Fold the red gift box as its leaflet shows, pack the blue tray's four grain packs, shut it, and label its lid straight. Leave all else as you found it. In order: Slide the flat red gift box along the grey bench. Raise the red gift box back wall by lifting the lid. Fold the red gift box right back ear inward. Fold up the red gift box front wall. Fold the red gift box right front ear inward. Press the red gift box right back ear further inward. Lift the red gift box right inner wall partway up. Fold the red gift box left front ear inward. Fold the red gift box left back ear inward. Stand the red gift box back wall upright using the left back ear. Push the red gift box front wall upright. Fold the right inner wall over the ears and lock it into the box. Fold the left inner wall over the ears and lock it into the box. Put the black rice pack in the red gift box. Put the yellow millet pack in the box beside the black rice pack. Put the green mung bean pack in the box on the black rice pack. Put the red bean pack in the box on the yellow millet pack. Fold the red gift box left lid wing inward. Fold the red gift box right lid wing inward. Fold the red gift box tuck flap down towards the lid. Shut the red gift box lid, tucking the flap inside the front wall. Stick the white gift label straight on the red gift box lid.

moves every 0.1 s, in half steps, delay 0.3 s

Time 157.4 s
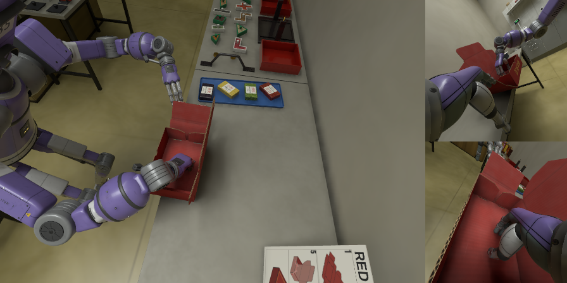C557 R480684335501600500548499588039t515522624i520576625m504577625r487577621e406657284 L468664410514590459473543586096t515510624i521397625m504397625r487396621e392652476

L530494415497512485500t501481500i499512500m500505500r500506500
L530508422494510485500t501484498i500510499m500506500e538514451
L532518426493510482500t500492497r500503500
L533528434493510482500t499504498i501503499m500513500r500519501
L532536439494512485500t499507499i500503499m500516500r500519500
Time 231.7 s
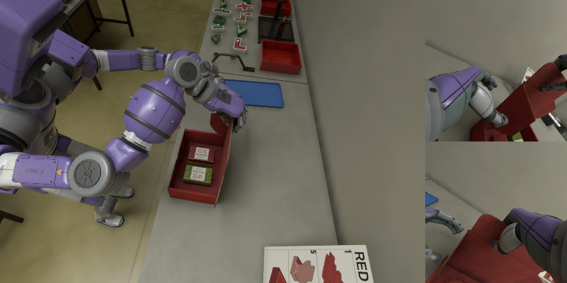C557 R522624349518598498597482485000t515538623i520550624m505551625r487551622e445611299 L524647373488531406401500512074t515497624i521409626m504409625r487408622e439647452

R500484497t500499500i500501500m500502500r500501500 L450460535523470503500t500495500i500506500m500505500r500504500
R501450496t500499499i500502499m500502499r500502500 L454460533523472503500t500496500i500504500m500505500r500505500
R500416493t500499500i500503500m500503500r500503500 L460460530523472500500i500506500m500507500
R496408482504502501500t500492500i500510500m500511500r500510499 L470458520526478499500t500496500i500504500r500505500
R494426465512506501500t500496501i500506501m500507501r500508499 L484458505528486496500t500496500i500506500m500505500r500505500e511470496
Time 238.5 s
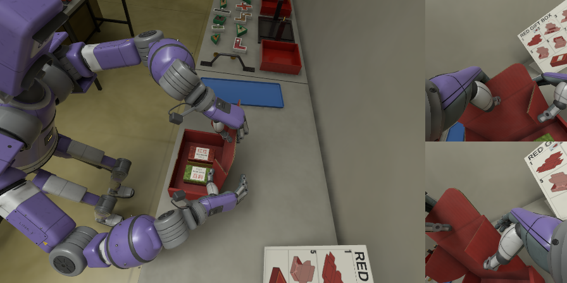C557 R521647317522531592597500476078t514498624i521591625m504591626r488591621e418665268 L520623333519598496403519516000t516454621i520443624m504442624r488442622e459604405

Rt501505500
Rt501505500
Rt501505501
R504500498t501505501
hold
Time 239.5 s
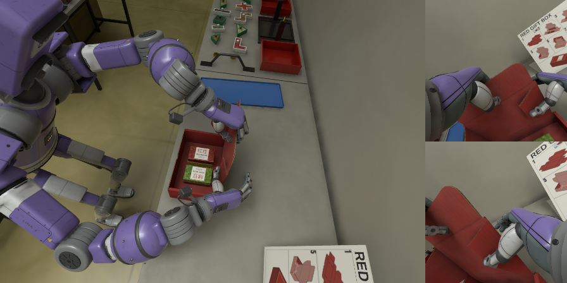C557 R524647318523531592597500476073t516502625i521591625m504591626r488591621e421664270 L520623333519598496403519516000t516455621i521443624m504443624r487442622e459604405

Rt500503500
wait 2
R500502497t500502500
R489502491
R475500483
R462500468502496501500
R454500452502494501500
R465500438500492500500t499501500 L501520498502498504500
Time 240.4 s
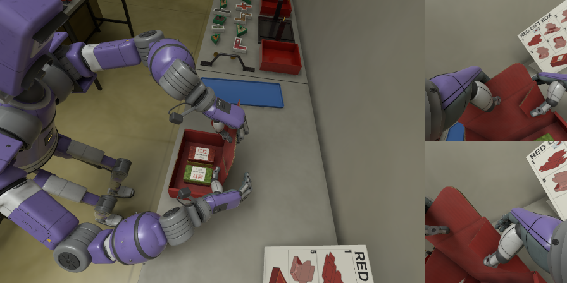C557 R523647317523531592597500476072t515503624i521591625m504591626r488591621e420664269 L520623333519598496403519516000t516455621i521443624m504443624r487442622e459604405

R480500434500492500500t499499500
R492502454t500498500
hold
R501502498 L502520501t502483491i499516493m501509495
hold
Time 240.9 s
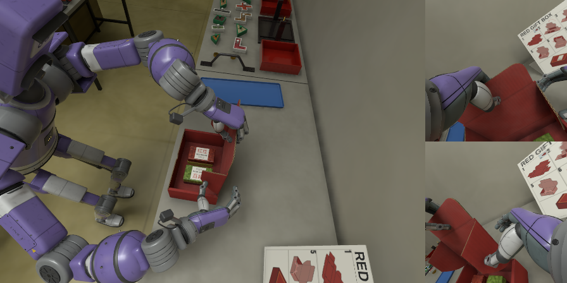C557 R513646304519531593598500480071t515505624i521591625m504591626r488591621e412665261 L520623333518598497403519515000t516455621i521443624m504443624r487442622e459604405

hold
hold
R503502500
R504504501
hold
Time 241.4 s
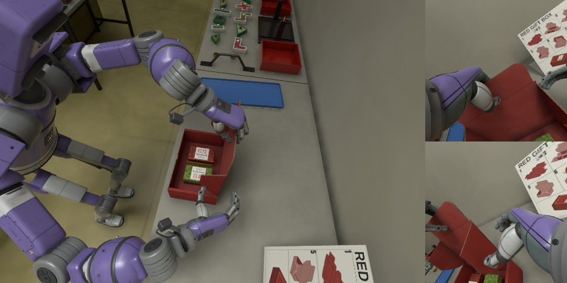C557 R513646302518531593598500481073t515503624i521591625m504591626r488591621e412664261 L520623333518598497403519515000t516455620i521443624m505443623r487442622e459604405

R503502500
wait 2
R483482489489510504500t500501500i500499500r500497500 L507512498t501491497i499508497m500504498r500502499
R463462479476520509500t500508500i500495500m500498499r500494500 L512502497t500499500i500501500m500501500r500501500
R452452473470524510500t500502500i500497500m500498500r500498500 L514486498t500499500i501500500m500501500r500501500
R452450473471524511500t500505500i500494500m500495500r500495500 L511470499t499506503i500497501m500497502
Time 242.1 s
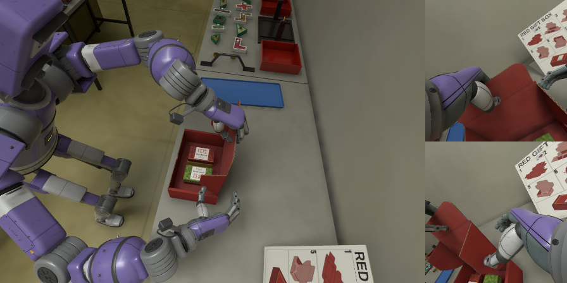C557 R513647302519531593598500480073t515503624i521591625m504591626r488591621e412664261 L521623333518598497403519515000t516455620i521443624m505443623r487442622e459604405

R454452478471524511500t500503500m500495500 L508460499t500497500i499501500m500499501
R457452480470520510500m500495500 L503466500t501488496i499506498m500502499r501503499
R469458488470512510500t500505500i500496500m500498500 L500484500t503477489i499513495m500506497r501504498
R481464498468502508500t500512499i500493500m500497500 L499494502499500494500t503475487i499514494m500507497r501506498
R493470510467492507500t500499500i500501500m500499500 L490496503497500480500t503475487i499515494m500507497e500502536
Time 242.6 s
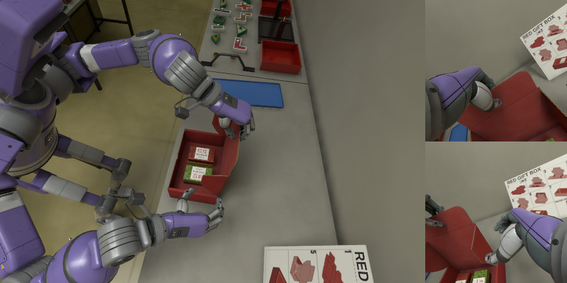C557 R501635295533556575591501459060t515510624i521583625m504586625r488584621e405654249 L523617333517599497403517515002t515459623i521442624m504441625r487443622e458601401

R501472516467486507500t500496500i500503500 L479498504494500468500e503508552
R504476521467482507500 L472500504493500460500i500516493m500507497e502512557
R507478520468480506500 L474504505493500460500t504475487
R509478522467480507500 L472504504493500460500
R509478522467480507500 L472506504494500462500
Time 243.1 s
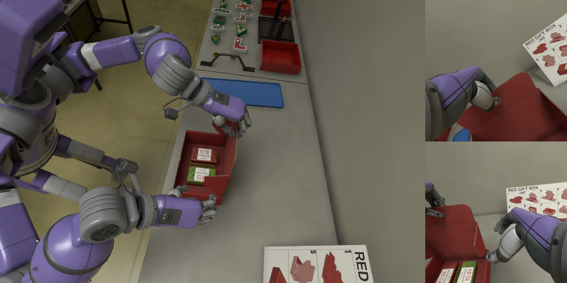C557 R498627295527578556592495462056t515512624i521582625m504583625r488583621e412642248 L521616333533594495407533515000t515456622i519444624m504443624r488444622e458601407

R507478523468480506500 L472506504494498462500
R507480523466480504500 L471508505493498460500
R506480522467482507500 L471508505495500461500e501518516
R506480522467482507500 L474510505495500461500e501522511
R507478523468480506500 L472512504493500460500e502524507
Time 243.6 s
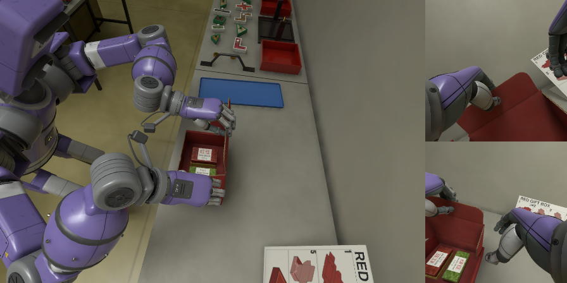C557 R500622300514593534598492482057t515511624i521583625m504583625r488583621e423631254 L515617334564576490425565512000t515456622i519444624m504443624r488443622e458606417

R509482522468480506500 L472516504493500460500
R507482518474484505500 L474516505492500458500
R503490512480490503500 L475518503492498458500
R501494506489494501500 L475520503494498462500e505530494
R499498502497498500500 L475522503496500466500e503524492
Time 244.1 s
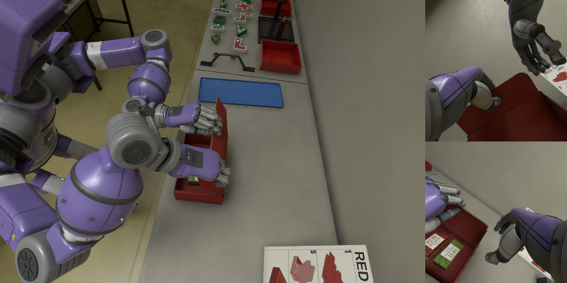C557 R501617305504600506600495502057t515511624i521583625m504583625r488583621e431619262 L508619335586549486452587508000t515456622i519443624m504443624r488443622e459612420

L475524503495500474500e503524490
L476528505496500479500
L476534505497500485500t503476488r500506497e501540496
L481538505497500488500t502482492i500514495m501506498r500505498e498552499
L490534503t501495498i500505498m500503499r500502499e497546500
